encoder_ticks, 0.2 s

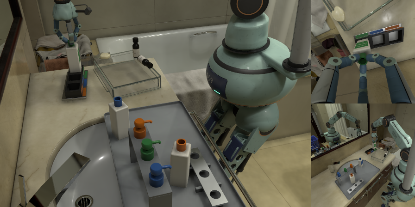R joints 28 48 63 2 63 -64, 549 -309 951, -1 -2 -100, 82 57 -2, 18, tips 0 -18 146, 14 9 145, -15 8 145. Torso joints 289. Base. Camera 604 863 1413, -27 -78 -57, -94 33 -1
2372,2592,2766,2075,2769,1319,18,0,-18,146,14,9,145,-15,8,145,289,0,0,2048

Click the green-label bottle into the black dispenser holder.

2371,2600,2772,2075,2753,1319,3,0,-6,140,-1,1,137,1,0,137,289,0,0,2048
